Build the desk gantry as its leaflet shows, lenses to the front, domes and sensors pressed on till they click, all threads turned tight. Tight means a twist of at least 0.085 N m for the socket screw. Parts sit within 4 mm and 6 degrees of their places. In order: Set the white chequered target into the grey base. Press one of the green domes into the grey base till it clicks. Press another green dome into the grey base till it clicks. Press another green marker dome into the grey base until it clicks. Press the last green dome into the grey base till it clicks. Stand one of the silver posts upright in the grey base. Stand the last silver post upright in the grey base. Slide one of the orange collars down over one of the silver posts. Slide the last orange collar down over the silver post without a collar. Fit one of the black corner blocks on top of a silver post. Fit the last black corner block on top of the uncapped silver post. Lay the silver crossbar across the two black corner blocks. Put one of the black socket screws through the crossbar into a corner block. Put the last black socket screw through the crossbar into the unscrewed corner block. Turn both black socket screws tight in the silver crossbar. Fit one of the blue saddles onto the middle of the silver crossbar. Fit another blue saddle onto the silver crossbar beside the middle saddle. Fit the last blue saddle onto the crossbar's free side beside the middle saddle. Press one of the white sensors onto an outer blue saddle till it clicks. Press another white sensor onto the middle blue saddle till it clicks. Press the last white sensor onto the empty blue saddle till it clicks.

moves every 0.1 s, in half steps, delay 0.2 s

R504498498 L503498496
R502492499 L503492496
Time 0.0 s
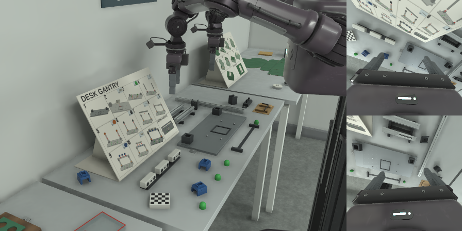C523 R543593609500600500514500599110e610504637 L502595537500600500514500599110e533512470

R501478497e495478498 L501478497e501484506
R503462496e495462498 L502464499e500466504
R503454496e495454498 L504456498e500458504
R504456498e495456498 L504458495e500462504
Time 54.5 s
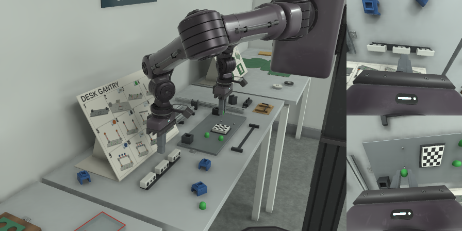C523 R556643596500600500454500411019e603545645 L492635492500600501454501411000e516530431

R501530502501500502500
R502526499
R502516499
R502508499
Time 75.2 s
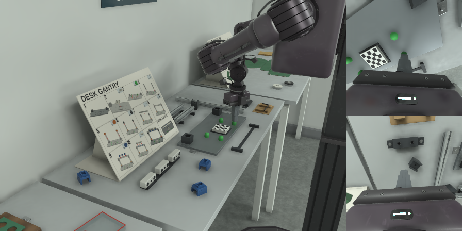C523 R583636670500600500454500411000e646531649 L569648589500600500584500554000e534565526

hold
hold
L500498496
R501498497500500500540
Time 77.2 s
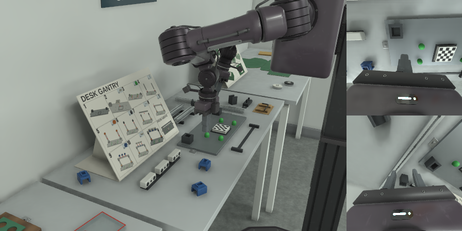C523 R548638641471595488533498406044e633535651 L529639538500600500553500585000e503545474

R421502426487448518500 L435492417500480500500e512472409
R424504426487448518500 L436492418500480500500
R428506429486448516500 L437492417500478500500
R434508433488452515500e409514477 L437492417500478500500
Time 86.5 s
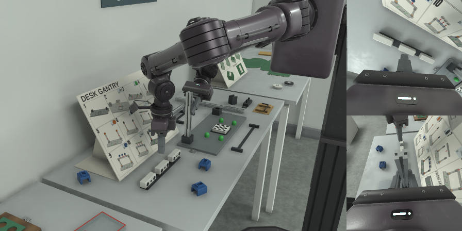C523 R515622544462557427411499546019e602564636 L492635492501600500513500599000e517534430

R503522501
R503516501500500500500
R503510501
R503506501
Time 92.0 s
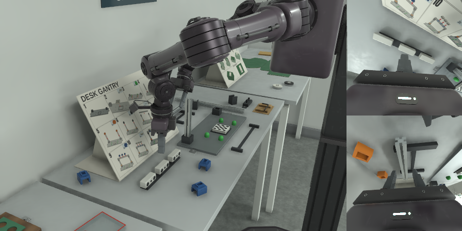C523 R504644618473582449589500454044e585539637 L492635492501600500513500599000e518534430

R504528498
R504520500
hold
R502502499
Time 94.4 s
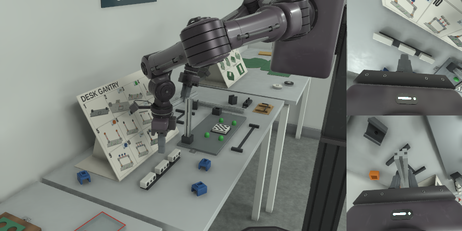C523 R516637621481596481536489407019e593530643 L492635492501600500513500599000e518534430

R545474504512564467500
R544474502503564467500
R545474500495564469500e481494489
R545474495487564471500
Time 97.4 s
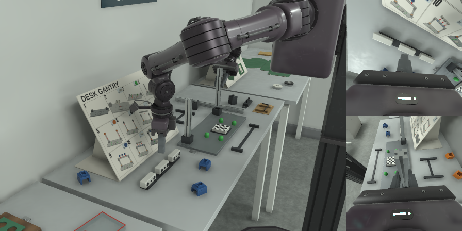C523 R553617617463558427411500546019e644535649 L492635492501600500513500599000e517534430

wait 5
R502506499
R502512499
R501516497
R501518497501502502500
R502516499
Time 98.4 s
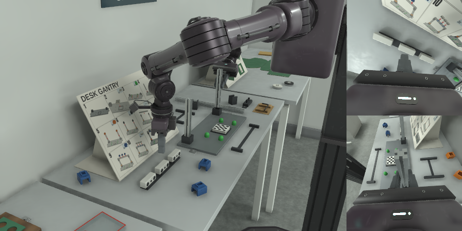C523 R553619617463557427411500546019e643536649 L492635492501600500513500599000e517534430

R502514499
R501520497
R501532497500500500500
R501526497
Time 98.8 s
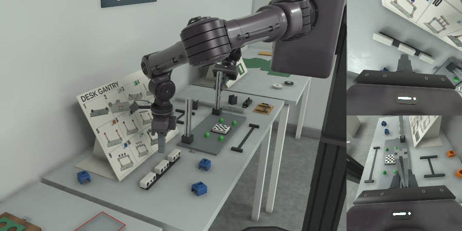C523 R553622617462558428411499546020e642537649 L492635492500600500513500599000e517534430

R501516497
R503510496
R503506496
hold
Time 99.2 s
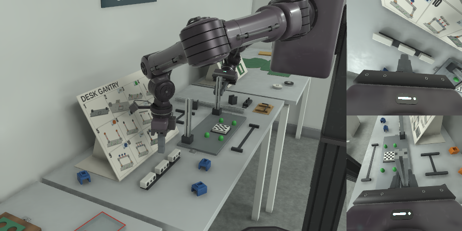C523 R553628617462558428411500546019e640539649 L492635492501600500513500599000e517534430

R501504497
hold
hold
R501504497500500500537
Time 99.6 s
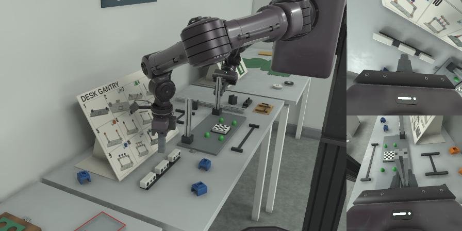C523 R553628617462557427411499546019e640539649 L492635492500600500513500599000e517534430

hold
hold
hold
hold
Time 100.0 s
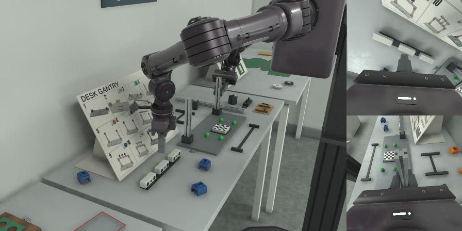C523 R553628617462557427411500546029e639540649 L492635492501600500513500599000e517534430

R504498498
hold
R505492506
R510486515
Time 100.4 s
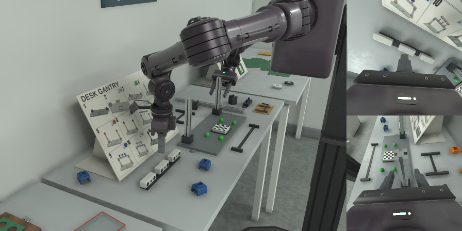C523 R553629617462557427411500546056e640540649 L492635492501600500513500599000e517534430

R515478526
R521468536
R525460548
R525458553503498501500
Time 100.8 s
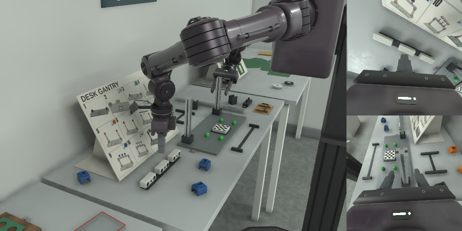C523 R555625621462557427411500546056e643537649 L492635492501600500513500599000e517534430

R513464547511490499500
R496474536519482497500
R469492518530474498500
R446508501541464497500
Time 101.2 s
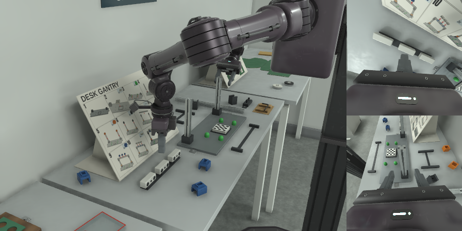C523 R559618631464560429410498544056e644534649 L492635492500600500513500599000e517534430

R427522485549458495500
R417530478554456495500e373492498
R415532474554456495500e367490485
R414530477555456497500e366490470
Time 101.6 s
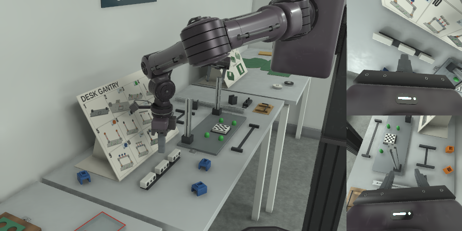C523 R546620632485582445401491513056e620533651 L492635492501600500513500599000e517534430

R414530477552456500500e366492458
R411530476550458506500e381492448
R408530478548458514500
R405528477547458521500
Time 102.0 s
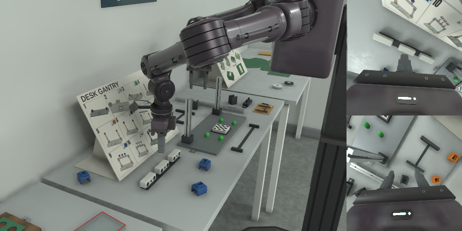C523 R526627627499598480403494476056e593531643 L492635492501600500513500599000e517534430

R402526476544456529500
R399526473541456535500
R400526472539456536500
R402524471539456536500
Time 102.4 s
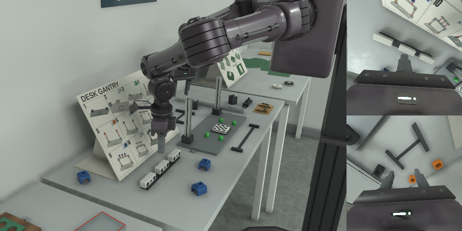C523 R504633622483598512418493443056e578532632 L492635492501600500513500599000e517534430

R405524472536458535500
R412526473533462533500
R431526479527468527500
R452524484519476519500e484538468
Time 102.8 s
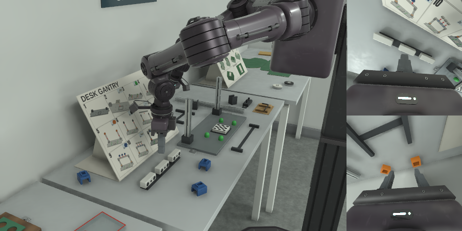C523 R482639616453584528443495418056e570537622 L492635492501600500513500599000e517534430

R475520490511486512500e494534480
R492516497504494507500
R500506500
hold
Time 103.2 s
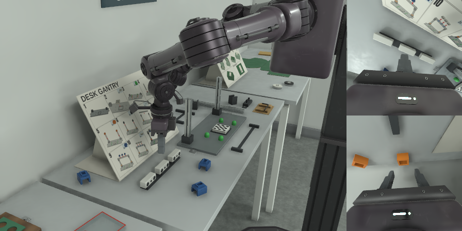C523 R471643613439573530456501410056e568543618 L492635492501600500513500599000e517534430

hold
R503500501500500500500
hold
hold
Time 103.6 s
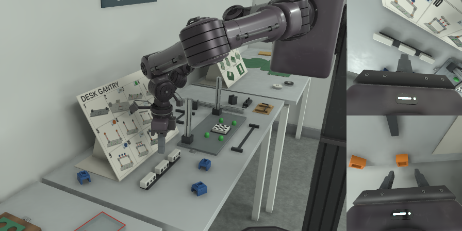C523 R471644613438573530457500410056e568543618 L492635492501600500513500599000e517534430

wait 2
R505498502
R506498504
R505498504
hold
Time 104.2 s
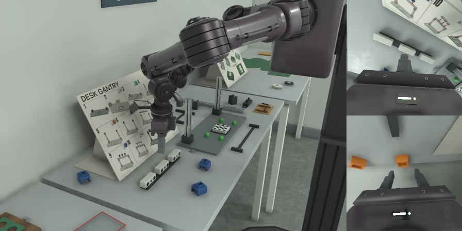C523 R472644613438573530457500410056e568543618 L492635492501600500513500599000e517534430

hold
hold
R503506501
R503516501e504522494
R504526500e504534491
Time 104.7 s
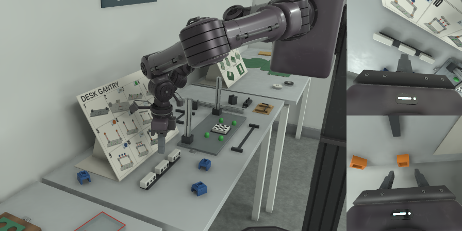C523 R472644613438573530457500410056e568543618 L492635492501600500513500599000e517534430

R504532503e501534484
R503526501e498528483
R504518500
R504508500
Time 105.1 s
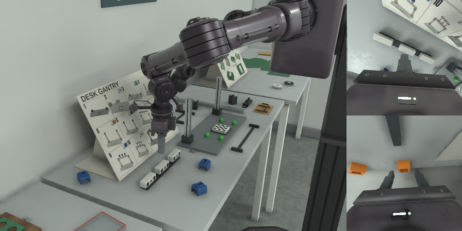C523 R472650613438573530456500410056e568548617 L492635492501600500513500599000e518534430

R503502501
hold
hold
R503498501500500500460
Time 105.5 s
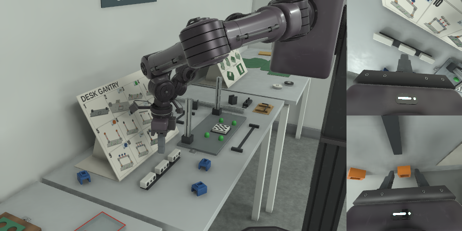C523 R472653613438573530457500410056e569551615 L492635492501600500513500599000e518534430

R503498501500500500460
R503498501500500500460
hold
R504496500500500500460
R504496500500500500462
hold
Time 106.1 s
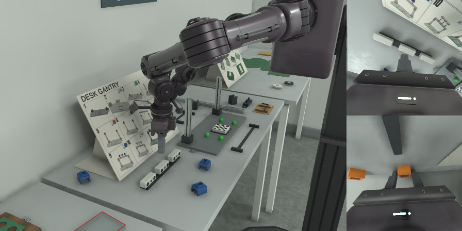C523 R472653613438573530457500410032e569551615 L492635492501600500513500599000e518534430

hold
hold
R504488500
R508476498500498500500
R518462491500490500500
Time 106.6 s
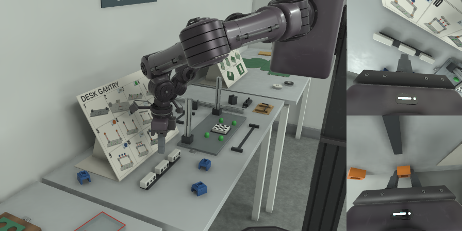C523 R472652613439573530457501410031e569550616 L492635492501600500513500599000e518534430

R531452482500482500500
R547442474498470501500e539454563
R560438463498462501500e553452569
R569436451500454500500e560458564
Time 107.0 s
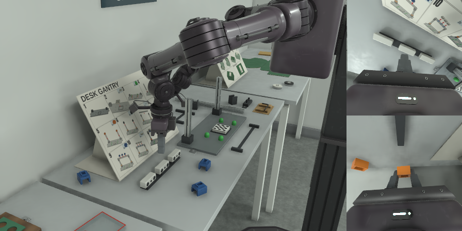C523 R477644610436573524466501406031e571543622 L492635492501600500513500599000e518534430

R571438441499450498500e569468561
R567440434498448501500e567472551
R561440426500446500500e550466535
R555442418500446500500e530464518
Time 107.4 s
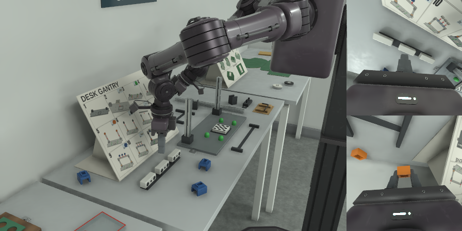C523 R493628597432573497505500400031e588532640 L492635492501600500513500599000e517534430

R547442413500446500500e514460509
R540444407499446498500
R534442404499448498500
R534444404500448500500
